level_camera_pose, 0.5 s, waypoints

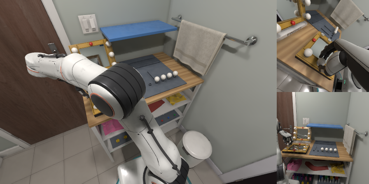R -287 499 485, 0 100 0, 85 0 52, 30, tips 18 41 176, 34 90 177, 9 93 177, -14 61 79, -31 60 72. Base. Head -20 45. Camera 584, 0 71 71, 100 0 0
R428625371500600500585500552030t500500500i500500500m500500500r500500500l500500500 B500500500 E500500

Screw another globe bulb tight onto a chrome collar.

R428625371500600499596500528014t502507499i499497499m499497499l501500500
